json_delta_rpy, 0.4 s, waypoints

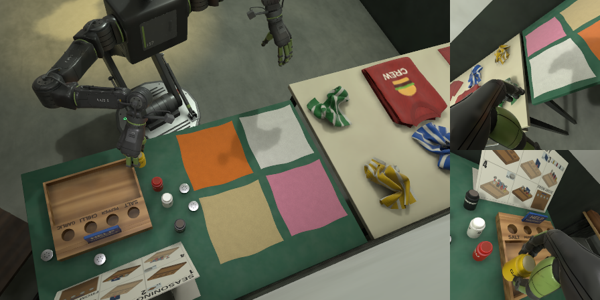R 513 -341 156, -1 -1 -100, 61 -79 0, 32, tips 15 24 124, 24 71 125, 6 70 125, -10 43 56, -22 42 51. L 430 329 206, 0 0 -100, -100 0 0, 96, tips 15 12 123, 21 -106 124, 4 -106 125, -13 -107 122, -28 -104 102. Base. Camera 1005 -482 1216, -29 34 -89, 59 80 11

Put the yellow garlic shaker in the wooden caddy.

{"right": {"position": {"x": -16.5, "y": -23.3, "z": 1.2}, "rotation": {"roll": 0.0, "pitch": 0.0, "yaw": 2.0}, "grip": 0.18, "thumb": {"thumb_x": 2.6, "thumb_y": 22.3, "thumb_z": -6.1}, "index": {"index_x": -1.9, "index_y": -13.9, "index_z": -3.2}, "middle": {"middle_x": -0.1, "middle_y": -9.9, "middle_z": -3.3}, "ring": {"ring_x": -0.1, "ring_y": 0.2, "ring_z": -0.4}, "little": {"little_x": 0.6, "little_y": -0.7, "little_z": 0.4}}, "left": {"position": {"x": 0.0, "y": -0.3, "z": 0.1}, "rotation": {"roll": 0.0, "pitch": -0.1, "yaw": 0.0}}}
